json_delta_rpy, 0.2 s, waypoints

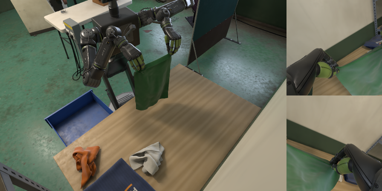R 492 -95 1236, 33 24 -91, 94 -1 34, 0, tips 10 41 124, 22 50 125, 4 57 125, -12 47 122, -27 49 109. L 492 102 1235, 34 -25 -91, -94 0 -35, 0, tips 17 -38 126, 20 -54 127, 4 -52 126, -13 -46 122, -27 -49 109. Base. Camera 1126 -480 1849, -56 34 -76, 56 83 -5

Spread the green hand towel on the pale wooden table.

{"right": {"position": {"x": 1.1, "y": -1.2, "z": -0.5}, "thumb": {"thumb_x": 6.6, "thumb_y": 16.9, "thumb_z": -6.1}, "index": {"index_x": -1.8, "index_y": -12.2, "index_z": -4.4}, "middle": {"middle_x": 0.2, "middle_y": -3.7, "middle_z": -1.5}, "ring": {"ring_x": 0.1, "ring_y": 0.5, "ring_z": -0.2}, "little": {"little_x": 0.1, "little_y": 0.0, "little_z": 0.0}}, "left": {"position": {"x": 1.1, "y": -0.8, "z": -0.3}, "thumb": {"thumb_x": 0.1, "thumb_y": -21.4, "thumb_z": -8.0}, "index": {"index_x": -0.7, "index_y": 15.7, "index_z": -6.1}, "middle": {"middle_x": 0.2, "middle_y": 5.3, "middle_z": -3.2}, "little": {"little_x": -0.3, "little_y": -0.3, "little_z": 0.0}}, "base": {"forward": -15.3, "left": -0.3, "turn_left": 0.8}}
